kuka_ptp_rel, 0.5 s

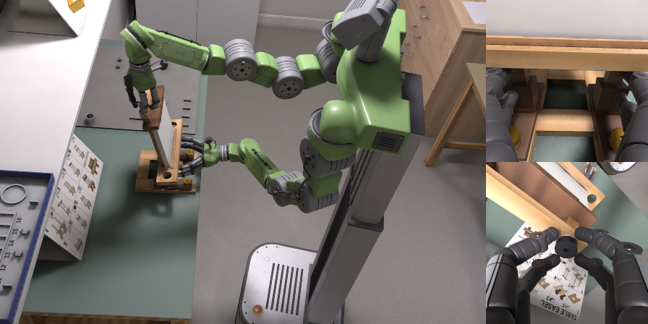R joints -20 67 37 9 116 153 -4, 642 11 415, -3 0 -100, -76 64 2, 17, tips 19 -17 147, 18 17 146, -18 16 147, -18 -17 146. L joints -55 -2 32 43 74 75 -8, 550 -78 99, 96 18 -21, 19 -98 0, 124, tips 18 70 147, 18 -70 147, -18 -70 147, -18 70 147. Torso joints 782. Base. Camera 234 1166 1579, 4 -65 -76, -98 -18 10

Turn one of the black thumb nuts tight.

R: PTP_REL {A1 -0.17, A2 -0.34, A3 0.62, A4 -0.24, A5 -0.18, A6 -0.17, A7 -58.77}
R: GRIP(17.5)
L: PTP_REL {A1 -0.01, A2 -0.07, A3 0.08, A4 0.06, A5 0.02, A6 0.02, A7 -0.08}
